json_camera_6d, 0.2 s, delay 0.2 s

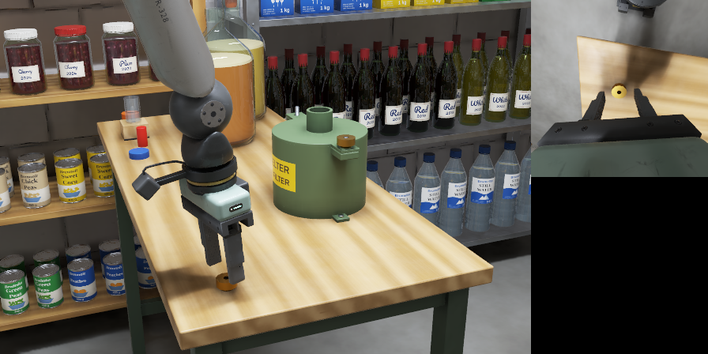R -56 118 893, 10 91 40, -54 -29 79, 52. Camera 462, -2 -94 -35
{"arm": {"position": [-0.056, 0.118, 0.893], "rotation": [-0.833, 0.298, -0.466, -0.544, -0.286, 0.789], "gripper": 0.052}}

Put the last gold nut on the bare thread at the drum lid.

{"arm": {"position": [-0.054, 0.139, 0.902], "rotation": [-0.842, 0.207, -0.497, -0.538, -0.285, 0.793], "gripper": 0.052}}
